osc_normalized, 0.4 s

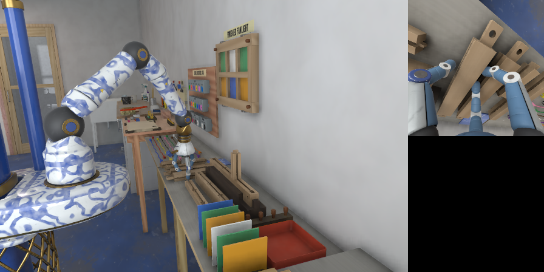R 476 264 828, 0 13 -99, -2 99 13, 45, tips 0 -50 147, 18 11 147, -18 10 147. Base. Camera 231 -914 1263, 27 94 -22, 96 -29 -4

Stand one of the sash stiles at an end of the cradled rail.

[0.001, -0.014, -0.032, -0.119, -0.005, 0.003, 0.36, 0.000, 0.000, 0.000, 0.000, 0.000, 0.000, 0.000, 0.000, 0.000, 0.000, 0.000, 0.000]
